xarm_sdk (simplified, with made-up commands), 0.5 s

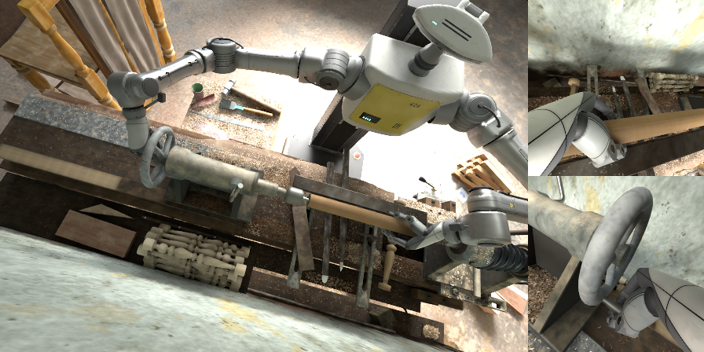R 477 -717 887, 4 27 -96, 98 17 9, 0, tips 17 39 134, 19 51 133, 7 49 64, -11 46 60. L 500 42 970, -47 -67 -57, -77 -1 64, 24, tips 15 -31 134, 25 -73 136, 6 -69 135, -11 -64 131. Camera 730 -382 1717, -33 2 -95, -26 96 11
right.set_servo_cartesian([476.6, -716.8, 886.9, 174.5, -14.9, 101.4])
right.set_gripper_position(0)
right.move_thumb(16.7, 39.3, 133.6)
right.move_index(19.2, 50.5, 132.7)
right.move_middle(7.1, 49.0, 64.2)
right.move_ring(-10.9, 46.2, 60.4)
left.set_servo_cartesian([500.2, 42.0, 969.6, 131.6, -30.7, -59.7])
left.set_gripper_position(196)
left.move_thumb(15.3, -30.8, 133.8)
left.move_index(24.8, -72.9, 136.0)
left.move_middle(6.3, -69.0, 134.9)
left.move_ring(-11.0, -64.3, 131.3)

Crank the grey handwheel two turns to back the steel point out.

right.set_servo_cartesian([583.7, -716.3, 928.4, 174.7, -15.0, 101.4])
right.move_thumb(19.9, 69.3, 120.3)
right.move_index(22.5, 32.8, 123.3)
right.move_middle(6.7, 48.3, 68.3)
right.move_ring(-10.9, 46.3, 60.3)
left.set_servo_cartesian([501.2, 42.3, 969.6, 131.6, -30.8, -59.6])
left.set_gripper_position(63)
left.move_thumb(15.6, -34.2, 133.9)
left.move_index(24.6, -67.3, 135.0)
left.move_middle(6.3, -68.6, 134.9)
left.move_ring(-11.1, -65.1, 131.3)
